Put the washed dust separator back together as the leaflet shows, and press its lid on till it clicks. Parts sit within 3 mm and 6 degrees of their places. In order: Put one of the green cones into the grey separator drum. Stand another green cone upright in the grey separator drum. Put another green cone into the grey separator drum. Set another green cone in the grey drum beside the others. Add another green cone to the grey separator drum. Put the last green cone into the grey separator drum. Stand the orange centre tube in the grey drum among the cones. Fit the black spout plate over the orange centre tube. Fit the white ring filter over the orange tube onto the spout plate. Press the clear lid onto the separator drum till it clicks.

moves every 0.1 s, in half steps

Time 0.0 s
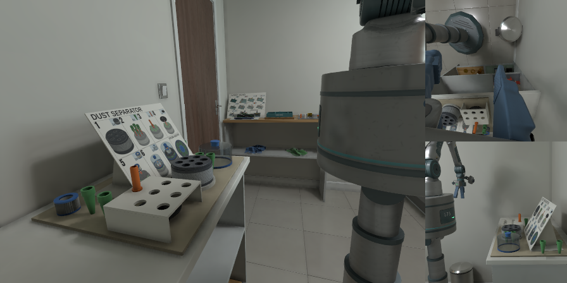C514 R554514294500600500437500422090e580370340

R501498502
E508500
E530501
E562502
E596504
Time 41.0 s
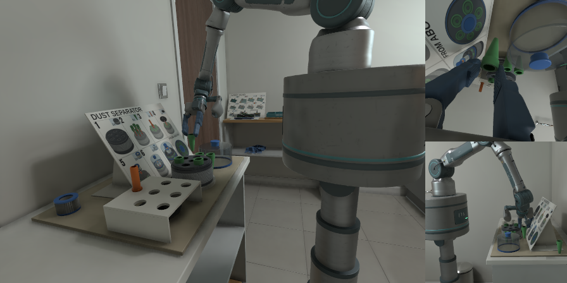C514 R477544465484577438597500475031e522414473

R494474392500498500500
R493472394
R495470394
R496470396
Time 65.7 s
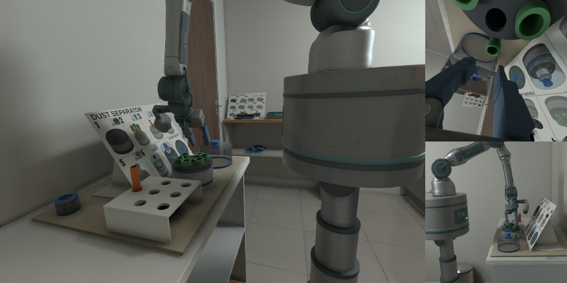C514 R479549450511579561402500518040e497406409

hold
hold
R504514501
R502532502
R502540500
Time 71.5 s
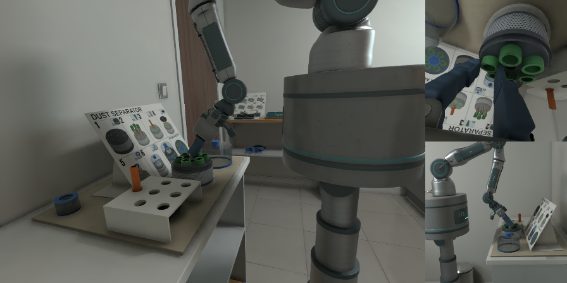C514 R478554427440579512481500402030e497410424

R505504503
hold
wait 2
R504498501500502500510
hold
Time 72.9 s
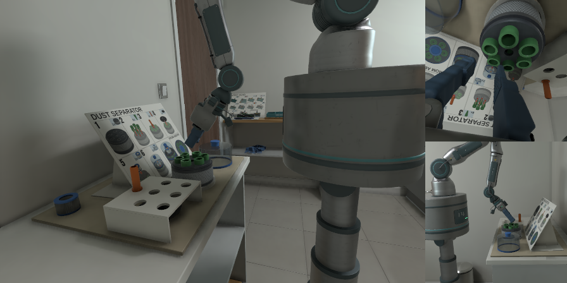C514 R476544424442581511484502401041e503398419

R442510448503478479500
R437512436503474475500
R438504428504472474500
R442494420502470474500
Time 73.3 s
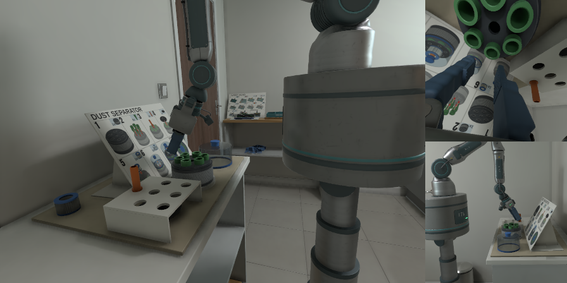C514 R462547411455589504503506400041e504395408

R449484415501470474500
R455474413501470476500
R462466409500472478500
R469460407501472478500
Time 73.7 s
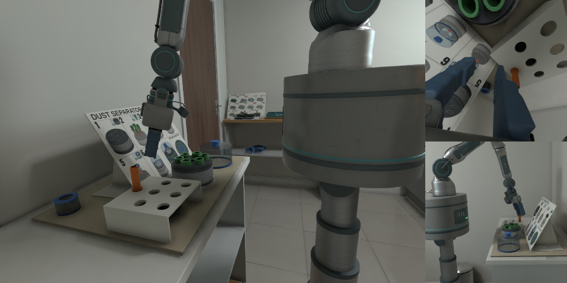C514 R451542393472596497525505403041e506392398

R478460413501474480500
R485460422499478483500
R493468444499484487500
R497476464499490491500
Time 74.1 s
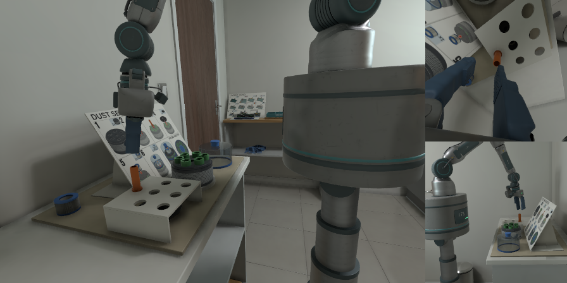C514 R447535377485599495541501409041e508391390

R500484480500494496500
R502490490
R502494496498498499500
hold
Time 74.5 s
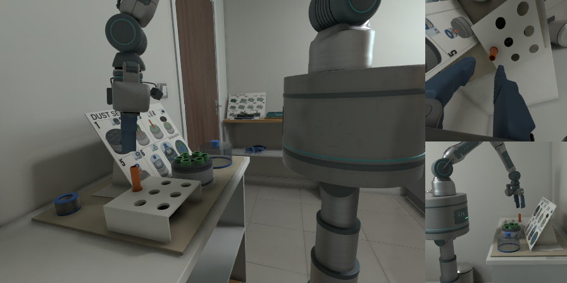C514 R447533374488599494544500410041e508391389

hold
hold
R504498500
hold
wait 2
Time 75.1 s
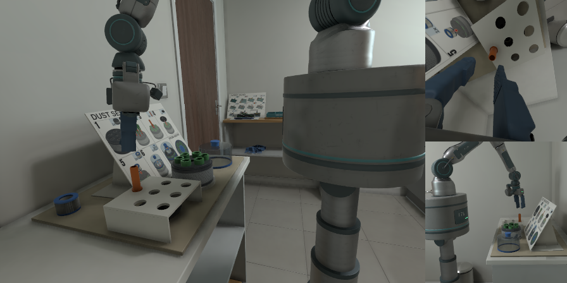C514 R447533374488599494544500410041e508391389

R508518502499500502495
R511542501
R508556502
R504554502
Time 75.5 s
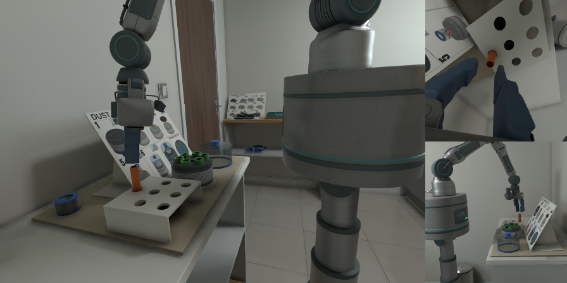C514 R448542374487599494544500410036e505396388

R503540504
R501524507
R501508507
R502504505
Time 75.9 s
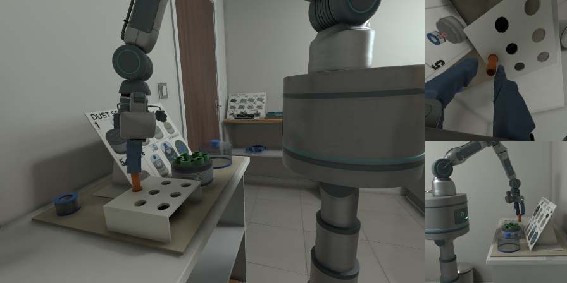C514 R448547375487599494544500410036e502400389

R502500501
hold
hold
hold
R503496499501500503477
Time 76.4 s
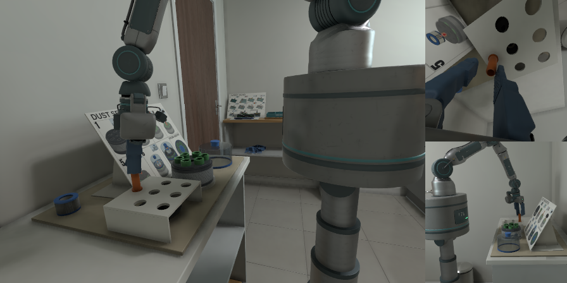C514 R447548375487599494544500410036e502401389

hold
R504496502500500500500
R504498502
hold
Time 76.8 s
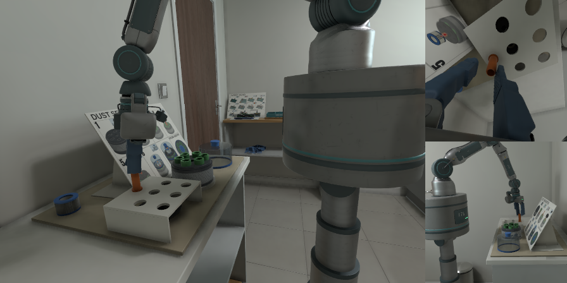C514 R448548375487599494544500410036e502401388

hold
hold
hold
R502492501
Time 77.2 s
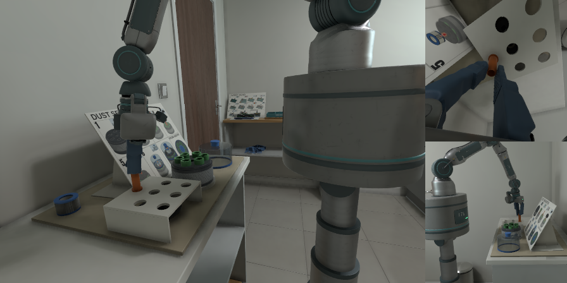C514 R448548375487599494544500410018e502401388

R504472502500500500494
R505452503
R510444503502498496500
R516450503506494492500
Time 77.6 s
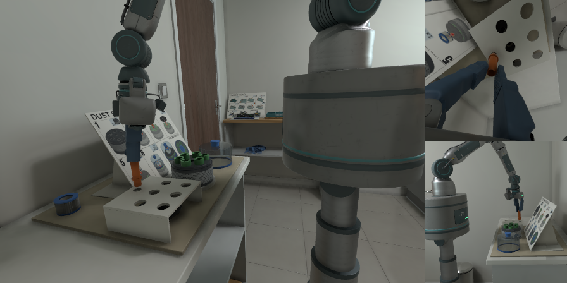C514 R449539376488599494545500411017e505395389

R522472504509486487500
R530494506512480481500
R535506508518478480500
R535506507520476482500
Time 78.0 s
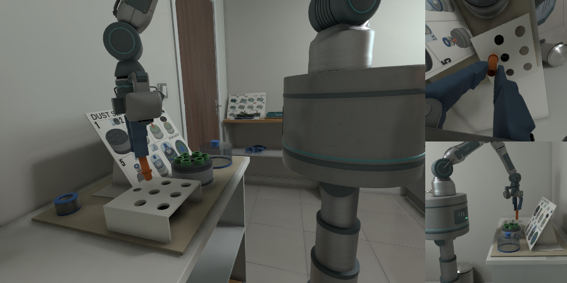C514 R454538377501600504557503418017e506394387

R537506503523474484500
R536506501523474485500
R534504502524474486500
R533504502525474487500
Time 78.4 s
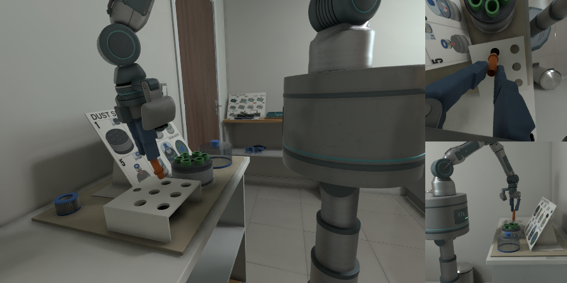C514 R461539377509597522573508432017e506397380

R534502502524474487500
R534502501524476488500
R533500501525476489500
R533502500524474489500
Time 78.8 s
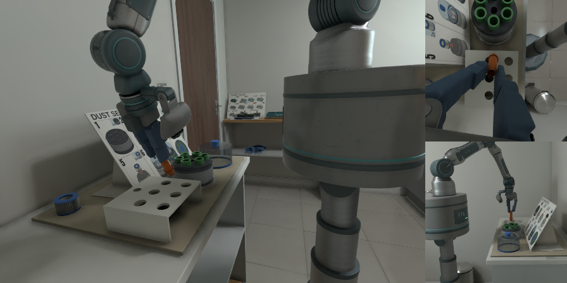C514 R468540377512590541585512448017e507401372

R532500499523474488500
R531498499524474489500
R531498501524474490500
R532498501525472491500
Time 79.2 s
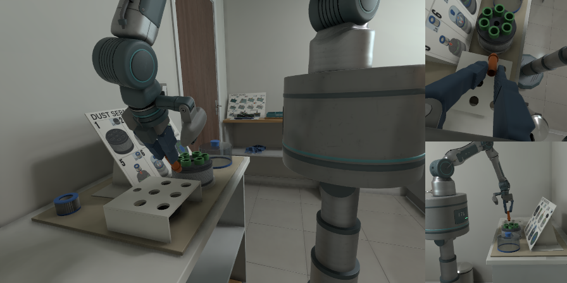C514 R473541377509581558594513468017e509405363

R531498501525472492500
R532496500523472493500
R532496499523472494500
R533494499524472495500
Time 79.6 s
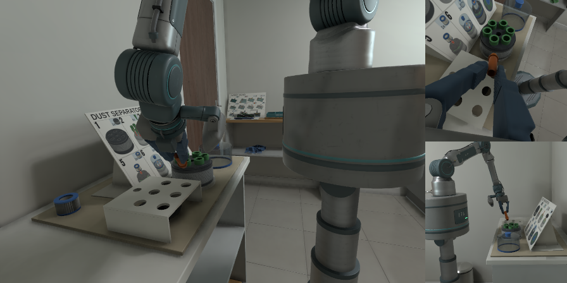C514 R479540377499569572599512491017e512409354

R533494498523472494500
R532492498522470496500
R532490500522470497500
R532488498522470501500
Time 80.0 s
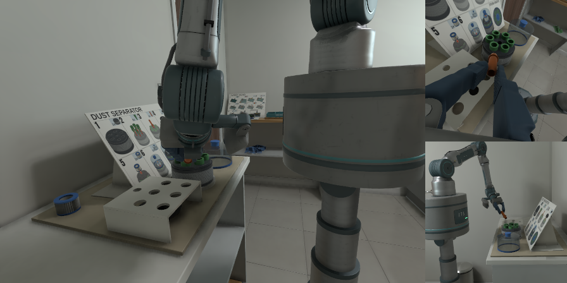C514 R486539377483557580599509514017e518412345

R532488498520470502500
R532488498518468501500
R534486500518468502500
R533486498517468505500
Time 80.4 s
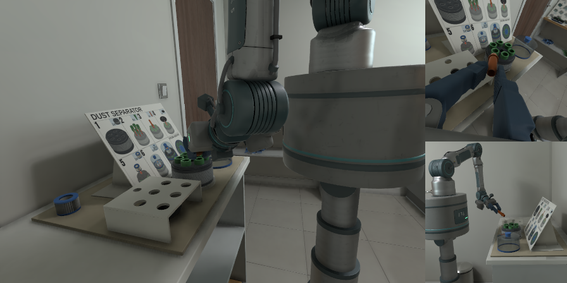C514 R492537376463545581592507538017e525414336

R532492495515468506500
R529500494515466505500
R527510495513466505500
R527518493511466505500
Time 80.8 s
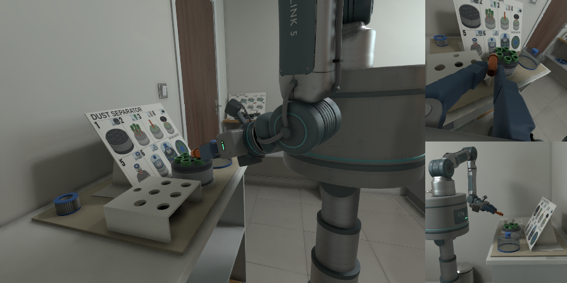C514 R498538375442535573580505560017e534420326

R525528491512464504500
R522538490510464504500
R520550490509464504500
R519558488507464504500
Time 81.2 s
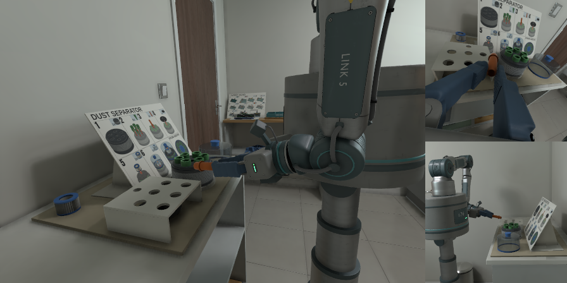C514 R503547372423528558561502579017e542435317

R517568486506464503500
R514572486504466502500
R511570488501470502500
R510562490501474502500
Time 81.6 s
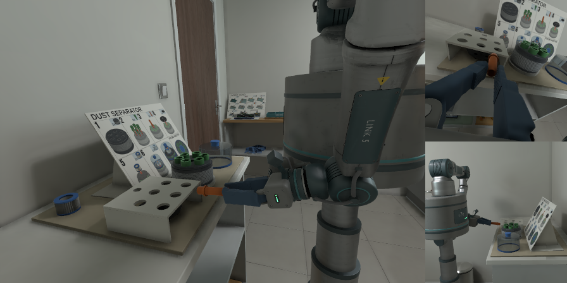C514 R505562369411525539540501591017e549456312

R507544492500482500500
R505528496500488500500
R502514499
R500506500
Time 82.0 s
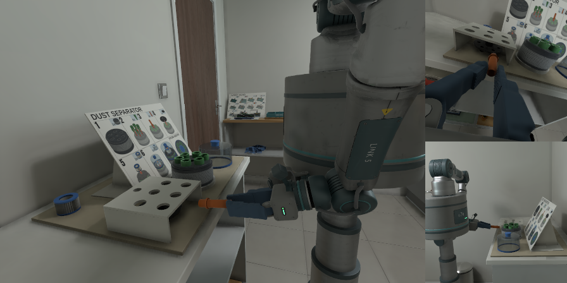C514 R506568368409524532533501594017e552466312

R500500500
R501498502500500500500
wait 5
R499498503
hold
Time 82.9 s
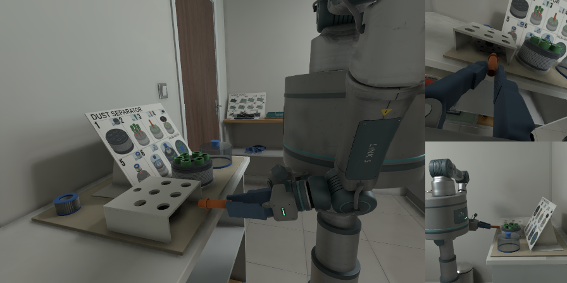C514 R506568368409524532533500594017e551466313

hold
hold
R486504507500492500500
R471510515500486500500
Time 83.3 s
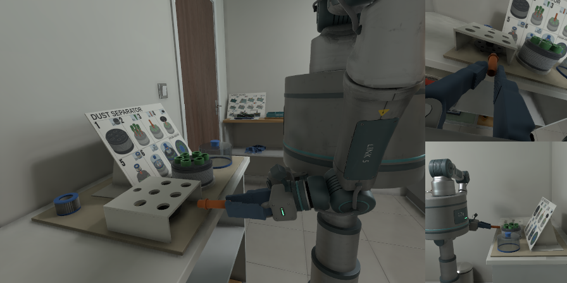C514 R505569368408524531532500595017e549467314

R460512520500484500500
R458512519500482500500
R455508518500482500500
R455504518500484500500
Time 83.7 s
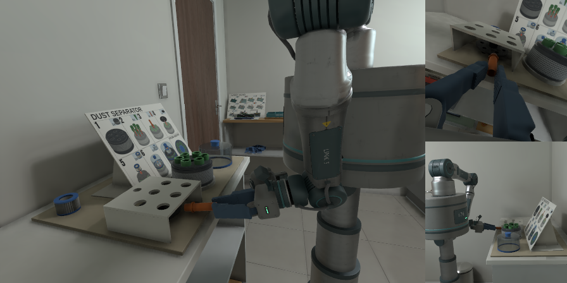C514 R495571372405524519520500598017e533472324

R454500517500484500500
R454498515500482500500
R453498512500486500500
R452498506498492500500
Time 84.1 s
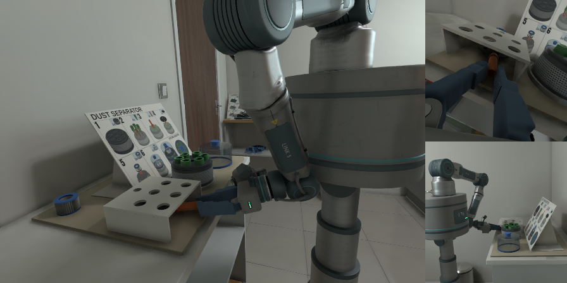C514 R485572375403525509509500600017e515473340

R452498499498500500500
R451496494500506500500
R455498488502514500500
R456498486500520500500
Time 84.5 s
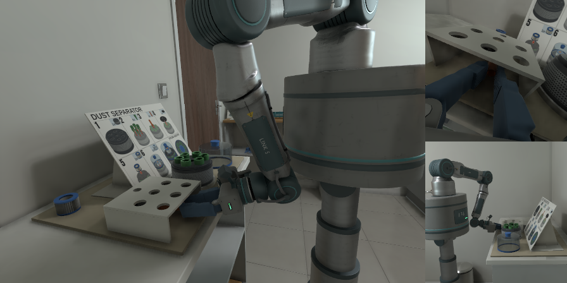C514 R474572374404524513513500599017e510468345

R460498486500524500500
R466498487500522500500
R471498489500520500500
R480498493500514500500
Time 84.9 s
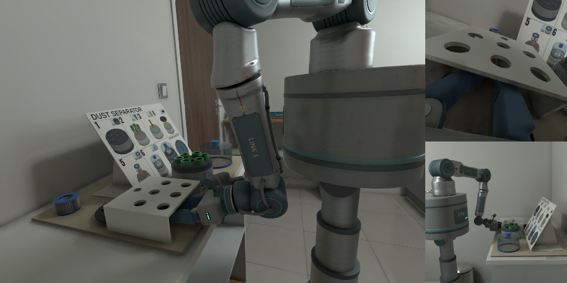C514 R466572371407524528529500596017e512464341

R489498497500510500500
R496498499500506500500
hold
R502496499
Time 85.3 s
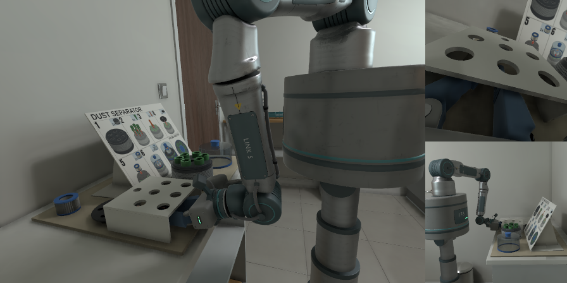C514 R464572370409524533533500594017e513463340

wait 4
R504496499
hold
hold
hold
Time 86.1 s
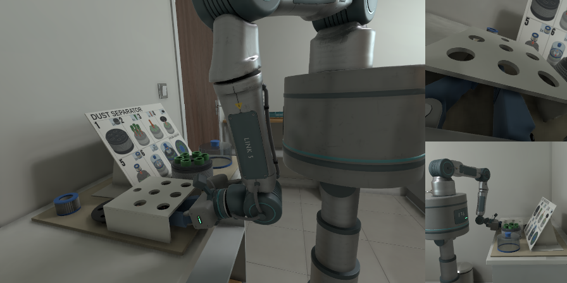C514 R464572370409524532533500594017e513463340

R525496492
R551494483
R579490472
R595490468
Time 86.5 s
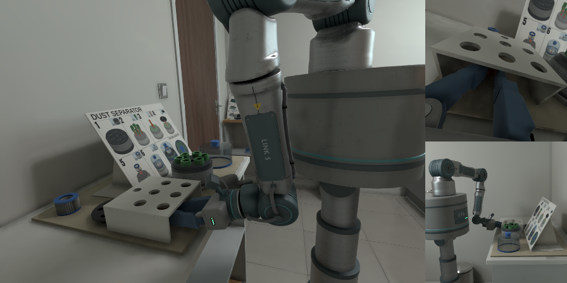C514 R473571367408524532533500594017e520463332

R602490466
R601490467
R594488471500502500500
R581486478502506499500
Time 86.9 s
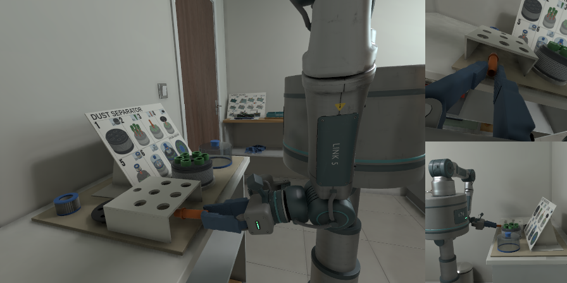C514 R494570360408524532533500594017e542463317

R561472494505514496500
R542460512506522494500
R529452527505528490500
R522450533503534487500
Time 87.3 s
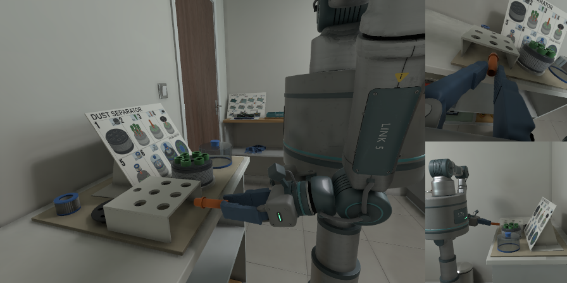C514 R504562361415527545545495589017e552454311

R513454538498534484500
R504464539492532482500
R499472539489532481500
R497476537485532481500
